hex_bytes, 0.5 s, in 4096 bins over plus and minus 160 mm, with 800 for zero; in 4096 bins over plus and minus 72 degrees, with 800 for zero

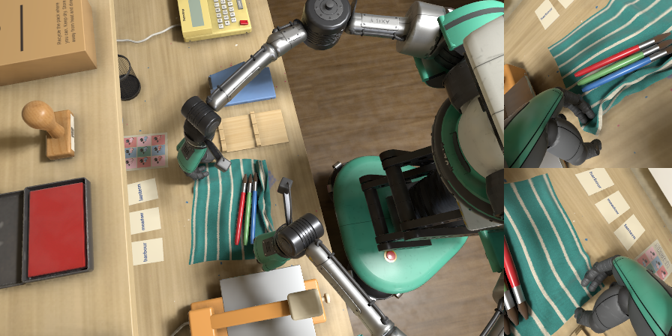R -103 867 327, 37 91 19, -79 42 -44, 33, tips 15 22 124, 24 70 125, 6 71 125, -10 40 66, -22 39 59. L 71 864 128, 41 91 7, 90 -42 14, 34, tips 15 -23 124, 24 -71 126, 6 -72 125, -10 -40 66, -21 -39 60. Base. Camera 1651, 0 94 35, 100 0 0

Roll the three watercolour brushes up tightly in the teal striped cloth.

84B7916C87E67ED7D59EC8008008007F780380280080080080080080080080080083E8776D880F7F2820A51800800800800800800800800800800800800800800800800800800
